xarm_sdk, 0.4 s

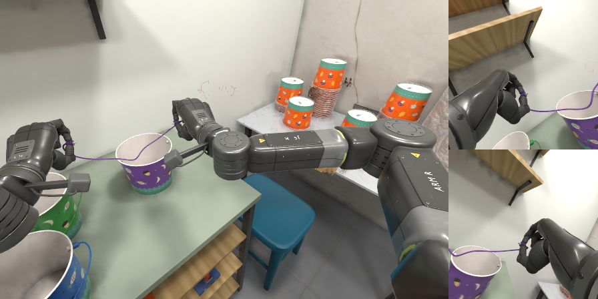R 580 -122 284, 77 21 -60, 61 0 79, 0, tips 18 36 105, 19 56 107, 6 45 63, -10 42 56, -22 41 51. L 580 117 283, 77 -20 -61, -62 0 -79, 0, tips 18 -36 105, 19 -56 107, 6 -45 63, -10 -42 56, -22 -42 51. Base. Camera 92 -39 567, 72 -32 -61, -40 -92 1
right.set_servo_cartesian([579.8, -122.0, 283.7, 127.3, -7.4, 99.5])
right.set_gripper_position(0)
right.move_thumb(17.6, 36.0, 105.3)
right.move_index(18.7, 55.8, 107.4)
right.move_middle(6.5, 45.4, 62.6)
right.move_ring(-9.9, 42.3, 56.0)
right.move_little(-21.6, 41.3, 50.8)
left.set_servo_cartesian([579.9, 117.3, 283.1, -127.6, -7.1, -99.3])
left.set_gripper_position(0)
left.move_thumb(17.8, -36.3, 105.0)
left.move_index(19.0, -56.2, 107.1)
left.move_middle(6.1, -45.0, 63.0)
left.move_ring(-9.9, -42.1, 56.0)
left.move_little(-22.0, -42.1, 50.6)
base.move(0.0, 0.0, 0.0)

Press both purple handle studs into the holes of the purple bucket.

right.set_servo_cartesian([579.4, -121.2, 284.0, 127.2, -7.3, 99.4])
right.set_gripper_position(5)
right.move_thumb(19.8, 51.4, 96.6)
right.move_index(22.4, 40.3, 96.9)
right.move_middle(6.5, 44.6, 63.1)
right.move_ring(-10.1, 42.5, 55.7)
right.move_little(-21.4, 41.8, 50.8)
left.set_servo_cartesian([579.5, 118.0, 283.2, -127.7, -7.1, -99.3])
left.set_gripper_position(5)
left.move_thumb(19.8, -50.8, 96.7)
left.move_index(21.8, -41.3, 97.5)
left.move_middle(6.1, -44.3, 62.6)
left.move_ring(-10.0, -42.0, 56.3)
left.move_little(-21.7, -42.1, 50.5)
base.move(12.7, -22.6, 0.0)
